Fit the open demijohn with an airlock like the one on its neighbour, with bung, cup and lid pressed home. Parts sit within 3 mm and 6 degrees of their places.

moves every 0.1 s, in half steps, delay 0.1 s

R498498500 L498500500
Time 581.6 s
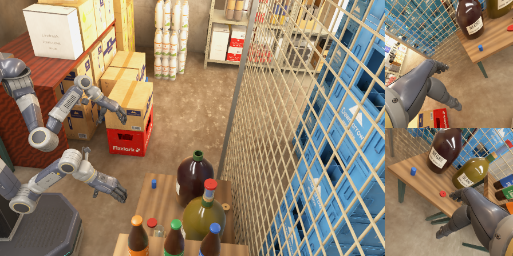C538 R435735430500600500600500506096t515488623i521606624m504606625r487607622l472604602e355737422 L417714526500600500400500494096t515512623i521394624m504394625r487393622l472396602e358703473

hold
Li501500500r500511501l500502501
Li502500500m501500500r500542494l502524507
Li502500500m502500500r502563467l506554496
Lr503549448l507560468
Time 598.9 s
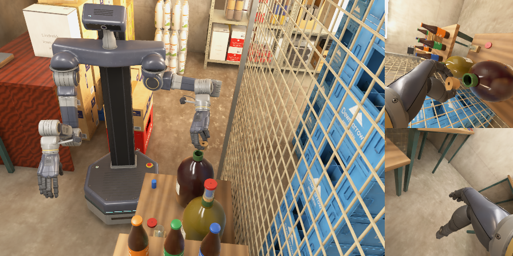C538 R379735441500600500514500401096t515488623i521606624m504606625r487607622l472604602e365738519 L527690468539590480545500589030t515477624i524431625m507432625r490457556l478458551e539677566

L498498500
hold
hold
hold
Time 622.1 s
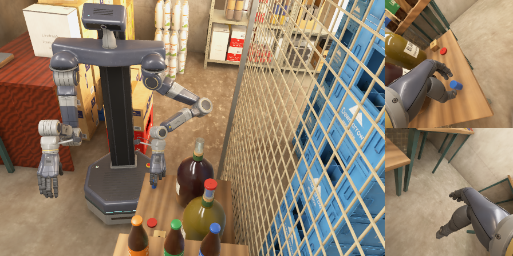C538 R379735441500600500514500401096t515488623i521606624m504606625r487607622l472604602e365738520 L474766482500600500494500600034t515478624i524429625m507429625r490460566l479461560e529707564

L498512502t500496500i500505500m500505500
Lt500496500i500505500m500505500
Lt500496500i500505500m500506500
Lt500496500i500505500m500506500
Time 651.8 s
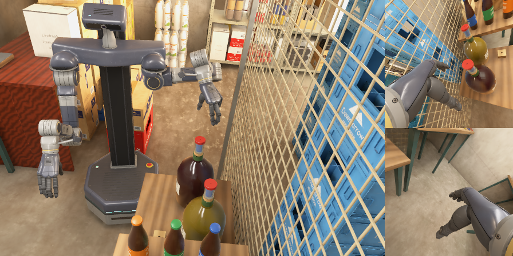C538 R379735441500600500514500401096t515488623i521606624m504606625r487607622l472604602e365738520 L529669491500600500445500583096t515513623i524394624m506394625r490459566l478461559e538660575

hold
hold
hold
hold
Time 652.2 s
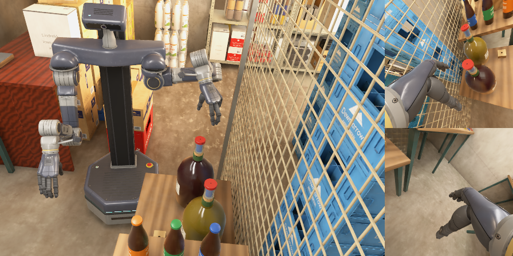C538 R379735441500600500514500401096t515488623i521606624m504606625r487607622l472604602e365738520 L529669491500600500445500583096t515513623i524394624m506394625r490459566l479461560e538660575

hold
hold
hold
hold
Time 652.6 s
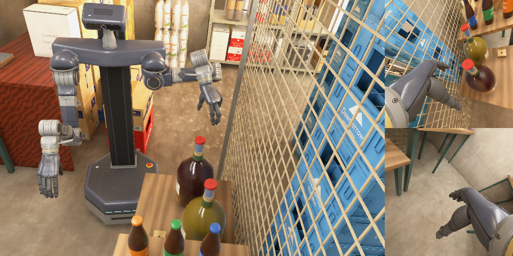C538 R379735441500600500514500401096t515488623i521606624m504606625r487607622l472604602e365738520 L529669491500600500445500583096t515512623i524394624m506394625r490459566l479461560e538660575

done
